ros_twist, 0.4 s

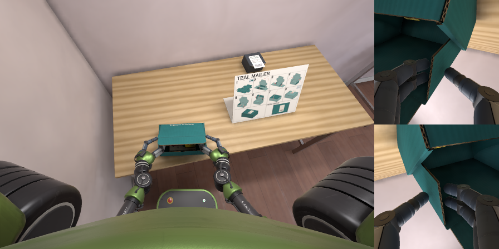R 415 -93 914, 81 52 -26, -48 85 20, 22, tips 0 -20 146, 12 19 146, -12 19 147. L 405 145 915, 85 -46 -26, 42 88 -20, 22, tips 0 21 145, 12 -19 146, -12 -19 147. Base. Head 0 64. Camera 92 0 1747, 44 0 -90, 0 -100 0

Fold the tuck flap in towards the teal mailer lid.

right_twist: {linear: {x: -0.128, y: -0.054, z: 0.054}, angular: {x: -0.15, y: 0.07, z: 0.14}}
right_gripper: {position: 0.023}
right_thumb: {thumb_x: 0.000, thumb_y: 0.000, thumb_z: 0.000}
right_index: {index_x: 0.000, index_y: 0.000, index_z: 0.000}
right_middle: {middle_x: 0.000, middle_y: 0.000, middle_z: 0.000}
left_twist: {linear: {x: -0.089, y: 0.028, z: 0.027}, angular: {x: -0.08, y: -0.03, z: 0.04}}
left_gripper: {position: 0.048}
left_thumb: {thumb_x: 0.000, thumb_y: 0.041, thumb_z: 0.000}
left_index: {index_x: 0.000, index_y: -0.043, index_z: 0.000}
left_middle: {middle_x: 0.000, middle_y: -0.045, middle_z: 0.000}
cmd_vel: {linear: {x: 0.000, y: 0.000}, angular: {z: 0.000}}
head: {pan: 0.00, tilt: 0.00}
